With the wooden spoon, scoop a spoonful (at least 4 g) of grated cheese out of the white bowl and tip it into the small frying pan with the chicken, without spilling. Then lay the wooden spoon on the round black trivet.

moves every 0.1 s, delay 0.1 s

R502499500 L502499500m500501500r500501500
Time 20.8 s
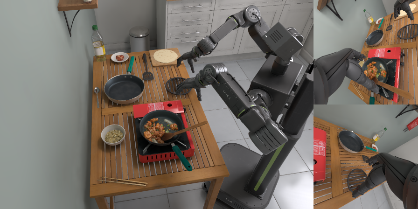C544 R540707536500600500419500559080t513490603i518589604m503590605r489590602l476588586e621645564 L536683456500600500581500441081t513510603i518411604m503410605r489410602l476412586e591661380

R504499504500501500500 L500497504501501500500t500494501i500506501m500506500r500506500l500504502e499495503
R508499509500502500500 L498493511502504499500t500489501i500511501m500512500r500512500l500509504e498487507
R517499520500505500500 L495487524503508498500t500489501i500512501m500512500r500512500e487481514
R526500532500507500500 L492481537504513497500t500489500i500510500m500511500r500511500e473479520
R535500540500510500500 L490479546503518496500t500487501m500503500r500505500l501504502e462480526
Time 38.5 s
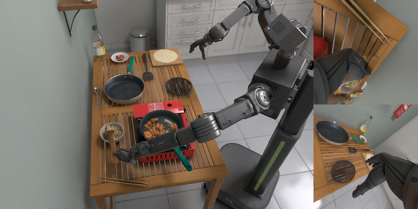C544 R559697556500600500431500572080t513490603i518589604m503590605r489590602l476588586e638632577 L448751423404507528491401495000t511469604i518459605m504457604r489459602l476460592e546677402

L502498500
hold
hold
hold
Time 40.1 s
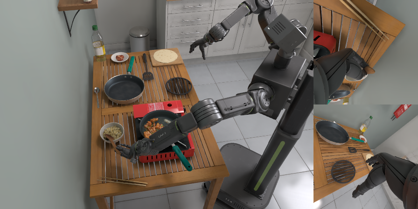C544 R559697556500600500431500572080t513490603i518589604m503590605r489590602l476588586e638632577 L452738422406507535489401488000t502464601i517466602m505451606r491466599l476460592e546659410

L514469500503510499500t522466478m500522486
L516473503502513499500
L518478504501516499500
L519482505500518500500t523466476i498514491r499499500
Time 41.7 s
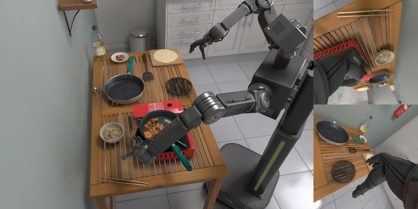C544 R559697556500600500431500572080t513490603i518589604m503590605r489590602l476588586e638632577 L469724425454507589481402499000t501464601i517467601m504451607r490465599l476460592e546658409

L507502494496517504500i499508495m501524484e499521492
L506494495494514507500i499506497e504508492
L504486498490510511500
L503478502487507515500t525467476i500505497m501523485
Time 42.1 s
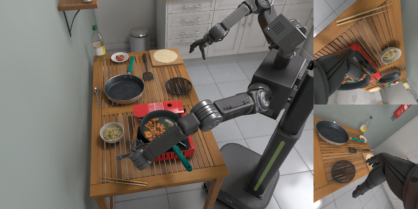C544 R559697556500600500431500572080t513490603i518589604m503590605r489590602l476588586e638632577 L471726423472510595485401506000t500461600i516470600m504450607r490464599l476460592e545664407

L504473505485504518500m501524484
L505470506484503520500
L508469507484503520500i500504497m501526483
L509469508484502520500
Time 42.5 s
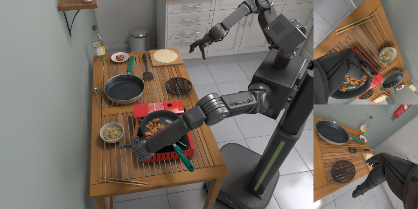C544 R559697556500600500431500572080t513490603i518589604m503590605r489590602l476588586e638632577 L471719424474519595504402520000t500461600i516470600m504449607r490464599l476460592e550654407

L511471509484502520500e527459508
L513472511484502520500i500504498m501526482
L515474513483502520500
L517475514483502519500e534471499
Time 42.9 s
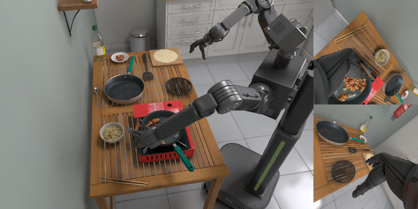C544 R559697556500600500431500572080t513490603i518589604m503590605r489590602l476588586e638632577 L474709427470530591529412538000t500460600i516468601m504449607r490464599l476460592e562637409

L518476516483502520500e536476494
L519477517484502520500
L520480518485502520500
L520483517486502518500
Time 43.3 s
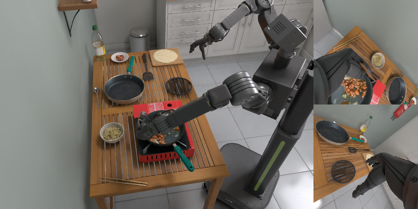C544 R559697556500600500431500572080t513490603i518589604m503590605r489590602l476588586e638632577 L480702432464538585548429552000t500460600i516468601m504450607r490464599l476460592e573630406

L517486515488502515500
L513490511491502511500
L509493508494501507500
hold
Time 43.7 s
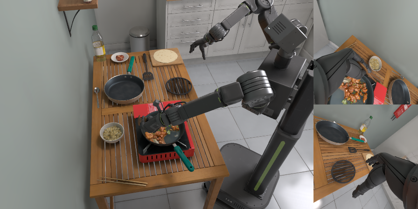C544 R559697556500600500431500572080t513490603i518589604m503590605r489590602l476588586e638632577 L484699436459542581559445559000t500460600i516468601m504450607r490464599l476460592e580628404

hold
hold
hold
L502496500
L502493499
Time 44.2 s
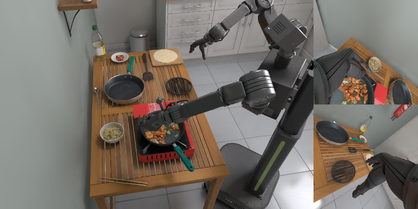C544 R559697556500600500431500572080t513490603i518589604m503590605r489590602l476588586e638632577 L485698436459543580560447560000t500460600i516468601m504450607r490464599l476460592e581627404

L504489494503499500500
L505488489506498499500
L508491481511497498500
L509496475515496496500
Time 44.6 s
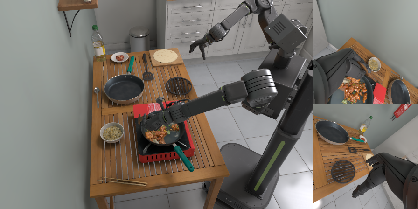C544 R559697556500600500431500572080t513490603i518589604m503590605r489590602l476588586e638632577 L486695434458540581559445558000t500460600i516468601m504450607r490464599l476460592e583627403

L510502471518496494500
L510506470519496492500i500504498
L508510472519496490500e500513486
L507511474518496488500e495510492
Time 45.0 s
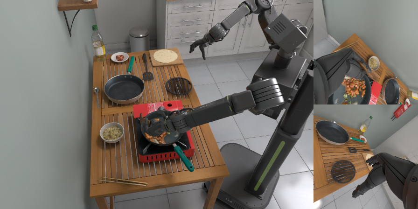C544 R559697555500600500431500572080t513490603i518589604m503590605r489590602l476588586e638632577 L488696425457528586552430549000t500460600i516468601m504450607r490464599l476460592e586632396

L505512478518496486500
L504512480517496485500
L503514483515497483500
L502514485514497482500
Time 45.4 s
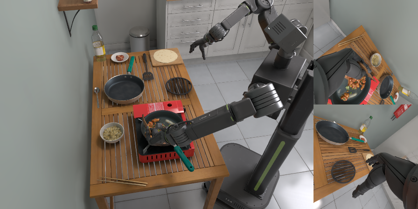C544 R559697556500600500431500572080t513490603i518589604m503590605r489590602l476588586e638632577 L489699418456518588538415536000t500460600i516468601m504450607r490464599l476460592e582635395

L502514488513497481500
L502515491512497481500
L502515493511497481500
L502515495510497480500e475509508
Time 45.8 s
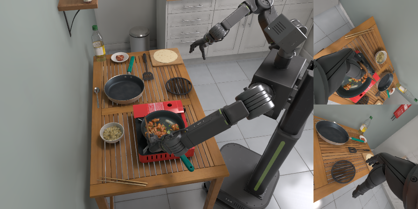C544 R559697556500600500431500572080t513490603i518589604m503590605r489590602l476588586e638632577 L489704415457515589521406526000t500460600i516468601m504449607r490464599l476460592e577636396

L502515496510496480500e475509509
L502515498509496479500
L503516499508496479500
L503516500508496479500
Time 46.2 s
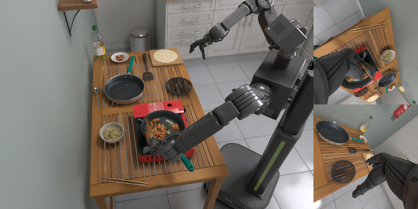C544 R559697556500600500431500572080t513490603i518589604m503590605r489590602l476588586e638632577 L489709413457515589495401515000t500460600i516468601m504449607r490464599l476460592e568640399

L504516501507496479500
L505515502507495479500
L506515503506495478500
L506515504505495478500
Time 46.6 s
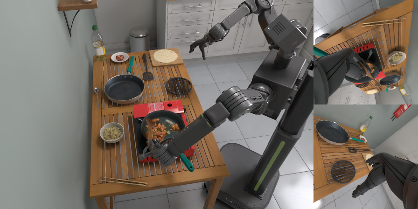C544 R559697556500600500431500572080t513490603i518589604m503590605r489590602l476588586e638632577 L490714413457519588474404508000t500460600i516468601m504449607r490464599l476460592e564643401

L506514505505495478500
L506514506505494479500
L506513506504494480500e489514499
L506511505503495483500e494514494
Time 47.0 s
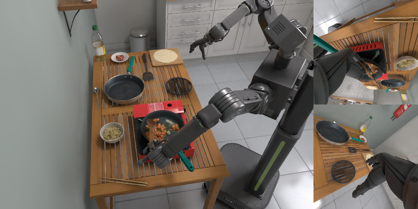C544 R559697556500600500431500572080t513490603i518589604m503590605r489590602l476588586e638632577 L492720415457526587449414500000t500460600i516468601m504449607r490464599l476460592e558647403

L506508504502496486500e497512493
L505505503502497490500e499510493
hold
L502501501
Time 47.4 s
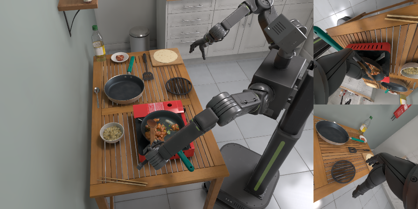C544 R559697556500600500431500572080t513490603i518589604m503590605r489590602l476588586e638632577 L493723416457530585436423496000t500460600i516468601m504449607r490464599l476460592e557650401

hold
hold
hold
L502502499
L502506498
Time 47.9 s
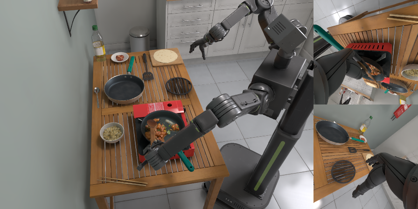C544 R559697556500600500431500572080t513490603i518589604m503590605r489590602l476588586e638632577 L493724416457531585435424495000t500460600i516468601m504449607r490464599l476460592e557651400

L502511496
L502514495
L502516496
L502514497
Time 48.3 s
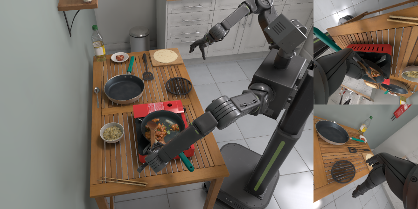C544 R559697556500600500431500572080t513490603i518589604m503590605r489590602l476588586e638632577 L493727415458531585435424495000t500460600i516468601m504449607r490464599l476460592e556654399

L502511499
L501508499
L501504500
hold
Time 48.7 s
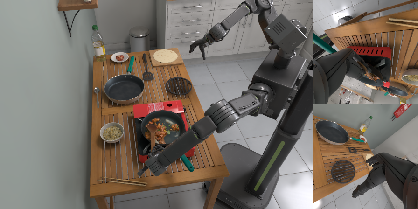C544 R559697556500600500431500572080t513490603i518589604m503590605r489590602l476588586e638632577 L493731414457531585435424495000t500460600i516468601m504449607r490464599l476460592e556656398

hold
hold
L502500500t520473484i500503498m500517491
Lt508490497i500501499m500508497
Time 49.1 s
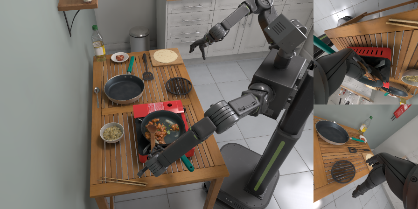C544 R559697556500600500431500572080t513490603i518589604m503590605r489590602l476588586e638632577 L493731414457531585435424495000t500460600i516468601m504449607r490464599l476460592e556656398

L502501500t500501500i500499500m500499500r500499500
L501501501t500502500i500498500r500498500l500498500
L501501501t501502500i500498500m500499499r500497500l500497500
L501501501t501503500i500497500m500499499r500497500l500496500
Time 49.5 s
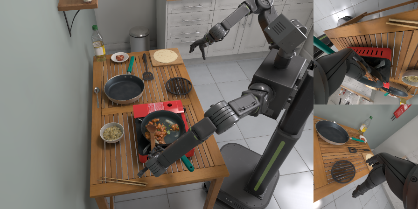C544 R559697556500600500431500572080t513490603i518589604m503590605r489590602l476588586e638632577 L493732414457531585435424495000t500461599i516466601m504447608r490463599l477459592e556657398

Lt503508502i500490502m500496499r499495500l500494500
Lt508518504i500479503m499492498r497482503l500484500
Lt510527504i501469502m499487497r498477503l500482500
Lt510526503i501472502m499485499r500478503l500479500
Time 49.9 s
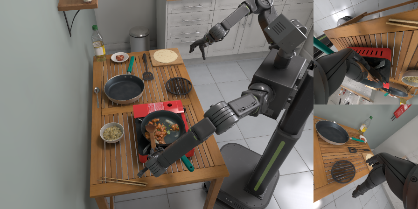C544 R559697556500600500431500572080t513490603i518589604m503590605r489590602l476588586e638632577 L493732414457531585435424495021t506476603i517447604m504439605r488448601l476445592e556657398

Lt506520501i501479501m500485500r501481501l499480500
Lt503511501m500492501r502486500l501486500
Lm500497500r501490500
Ll501498499
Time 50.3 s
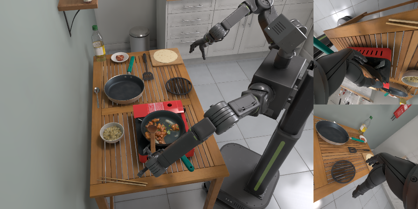C544 R559697556500600500431500572080t513490603i518589604m503590605r489590602l476588586e638632577 L493732414457531585435424495057t512495604i517427605m504425606r489428602l477425592e556657398

hold
Lt500499500
Ll500501500
Ll501500500
hold
Ll500499500
hold
Ll500501500
Ll500501500
hold
Ll500501501
hold
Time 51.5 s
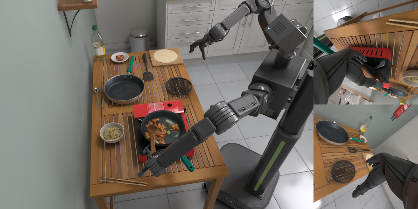C544 R559697556500600500431500572080t513490603i518589604m503590605r489590602l476588586e638632577 L493732414457531585435424495056t512495604i517426605m504426605r490426602l477425591e556657398

L502499500499499500500l500501500
L502499500496498500500l500499500
L502498501492495500500
L503497502488492499500
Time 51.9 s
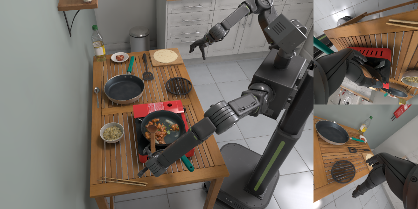C544 R559697556500600500431500572080t513490603i518589604m503590605r489590602l476588586e638632577 L493732414457532584435424495056t512495604i517426605m504426605r490426602l477427592e556656398

L504496502484490499500
L505495503481488499500e502465527
L505495503480487500500e501464532
L505495503479487500500
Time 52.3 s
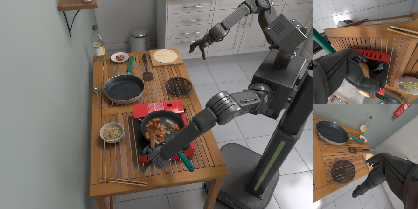C544 R559697556500600500431500572080t513490603i518589604m503590605r489590602l476588586e638632577 L493732414449544574435424501056t512495604i517426605m504426605r490426602l477425592e557648403

L505496503479487500500
L504496503479487501500e503473532
L505497503479488501500e504477528
L504496503480488502500e504480526
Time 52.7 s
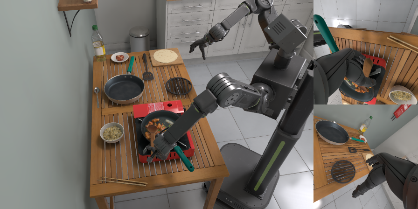C544 R559697556500600500431500572080t513490603i518589604m503590605r489590602l476588586e638632577 L494732414439558554435424509056t512495604i517426605m504426605r490426602l477425592e558637414

L504496503482489503500e502483527
L504497503484490503500e503487523
L504497503485491503500e505490513
L504498503487492503500e507493504
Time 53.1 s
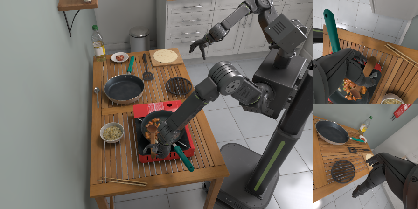C544 R559697556500600500431500572080t513490603i518589604m503590605r489590602l476588586e638632577 L495731415431566531436425517056t512495604i517426605m504426605r490426602l477425592e560630423

R502499500 L503498502488493504500e507495498
L503498502490494504500e506496497
L503498502491494504500e505497497
L503498503492495505500e504498498
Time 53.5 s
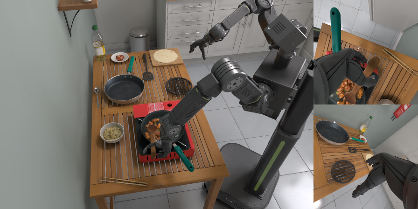C544 R559697556500600500431500572080t513490603i518589604m503590605r489590602l476588586e638632577 L496731415427566519438425522056t512495604i517426605m504426605r490426602l477425592e562629423

L503498502492495505500e504498498
L503498502493495506500e503499498
L503498502493495506500e502499498
L503498502494495507500e502499499
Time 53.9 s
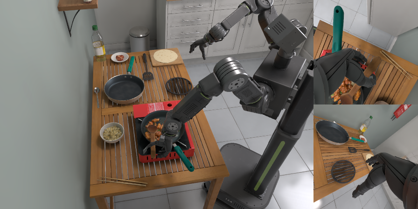C544 R559697556500600500431500572080t513490603i518589604m503590605r489590602l476588586e638632577 L496731415422563508441423525056t512495604i517426605m504426605r490426602l477425592e564628422

L503498502495495507500e502499499
L503498501497496508500e502499499
L504498501498496508500e502499498
L504499502499496509500e502499498
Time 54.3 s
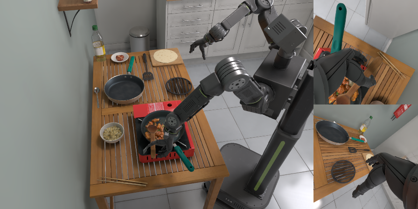C544 R559697556500600500431500572080t513490603i518589604m503590605r489590602l476588586e638632577 L496730415417556501446420526056t512495604i517426605m504426605r490426602l477425592e564628421

L504499502500496509500e502500496
L504499502501497509500
L503499501502498508500
L503499501502498507500
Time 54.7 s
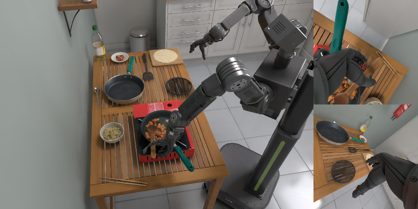C544 R559697556500600500431500572080t513490603i518589604m503590605r489590602l476588586e638632577 L497730415413549498452416525056t512495604i517426605m504426605r490426602l477425592e565628420

hold
hold
hold
hold
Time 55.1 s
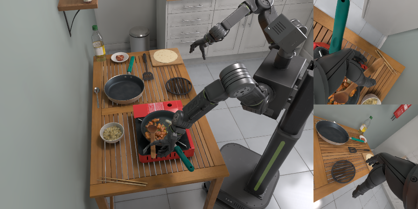C544 R559697555500600500431500572080t513490603i518589604m503590605r489590602l476588586e638632577 L497730415410544497456413522056t512495604i517426605m504426605r490426602l477425592e567629414

hold
hold
L499500499501500501500t500497500i500504500m500503500r500502500l500502500e500504494
L497501499t500495500i500506500m500505500r500504500l500505500e499507490
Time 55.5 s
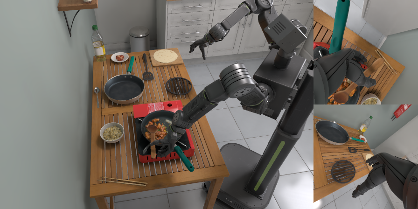C544 R559697556500600500431500572080t513490603i518589604m503590605r489590602l476588586e638632577 L497730416410544497456413522055t512494604i517427605m504426605r490426602l477425592e567629414

L495502499t500495500i500506500r500504500l500504500e499509487
L495502500501500501500t500495500i500506500m500505500r500505500l500501499e499509488
Lt500496500i500505500m500505500r500505500l499498498e499507491
Lt500496500i500505500m500505500r500505500
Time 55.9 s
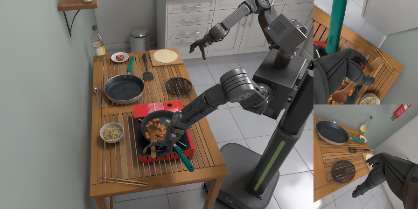C544 R559697556500600500431500572080t513490603i518589604m503590605r489590602l476588586e638632577 L495731415410543497457412521043t513489604i517435605m504433605r490432602l478431593e567632410

Lt500496500i500505500m500505500r500505500l499493498
Lt500496500i500504500m500505500r500505500l500494499
Lt500496500i500504500m500505500r500505500
Lt500496500i500504500m500505500r500506500
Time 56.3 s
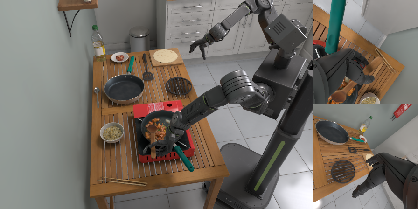C544 R559697556500600500431500572080t513490603i518589604m503590605r489590602l476588586e638632577 L495731415410543497457412521034t513485605i517439605m504438605r490437602l477425591e567632410

Lt500496500i500504500m500505500r500506500
Lt500496500i500504500m500505500r500506500
Lt500496500i500504500m500505500r500506500
Lt500496500i500504500m500505500r500506500
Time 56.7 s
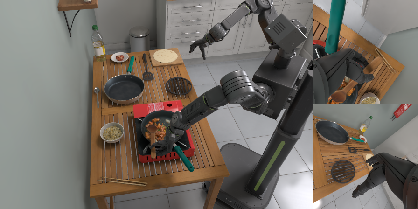C544 R559697556500600500431500572080t513490603i518589604m503590605r489590602l476588586e638632577 L495731415410543497457412521023t513480605i517445605m504445605r490445603l477425591e567632409

Lt500496500i500504500m500505500r500506500
Lt500496500i500504500m500505500r500506500
Lt500496500i500504500m500505500r500506500
Lt500496500i500504500m500505500r500506499
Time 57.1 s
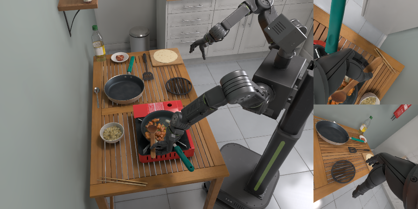C544 R559697556500600500431500572080t513490603i518589604m503590605r489590602l476588586e638632577 L495731415410543497457412521013t513475605i517449605m504451605r490452603l477425591e567632409

Lt500496500i500504500m500505500r500506499
Lt500495500i500504500m500505500
Lt500495500i500504500m500505500
Lt499500500i500505500r500499500
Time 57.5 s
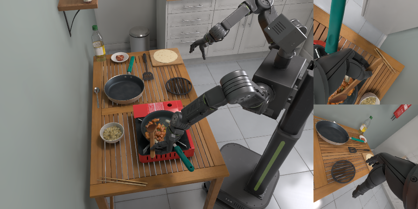C544 R559697556500600500431500572080t513490603i518589604m503590605r489590602l476588586e638632577 L495731415410543497457412521004t513472605i517454605m504456606r490457602l477425591e567632409

Lt500499499m500501499r500499500e500502497
L501497500t502482493i500507497m500505497r500502499l500502501e502503494
L500491500t505465482i499514491m500509494r501504498l500503501e506501492
L499484500t507458472i498520487m501512493r501506497e511498492
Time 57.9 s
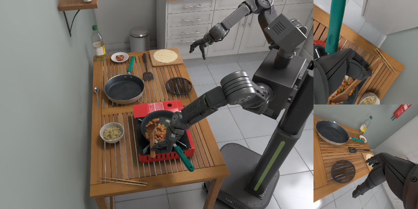C544 R559697556500600500431500572080t513490603i518589604m503590605r489590602l476588586e638632577 L495730415410543497457412521000t513469604i518457605m503457605r490457602l477426592e568633408

L497475500t506461474i498521487m502513492e515496491
L497470500i498523486m503513492e518496490
L497470500t504464475i498524485r500503499e518498488
L498475500e515500489
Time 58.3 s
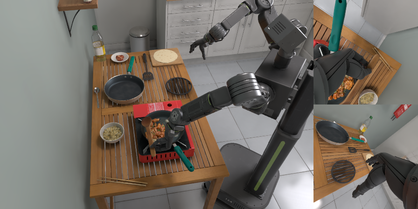C544 R559697556500600500431500572080t513490603i518589604m503590605r489590602l476588586e638632577 L494722415410543497457412521000t515466603i517455605m503457605r490459601l477427592e573631405

L499484500i498525485
L500491500
hold
Lt503464476m501514492r501504498
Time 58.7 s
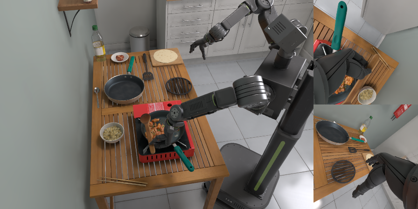C544 R559697556500600500431500572080t513490603i518589604m503590605r489590602l476588586e638632577 L493718415410543498457412521000t515466603i518455605m503457605r489459601l476427592e575631403

hold
hold
L499501495501502502500
L495503489502503505500e504512484
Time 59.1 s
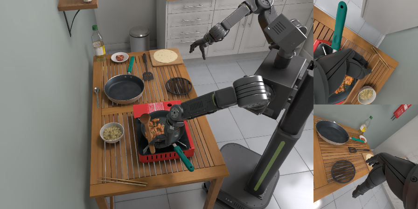C544 R559697556500600500431500572080t513490603i518589604m503590605r489590602l476588586e638632577 L493718415410543498458412521000t515466603i518455605m504457605r490459601l476427592e576631403

L489506478504507510500e508521472
L485509469505509514500e510528466
L481512462506511517500e510533464
L478514459506512519500e509539464
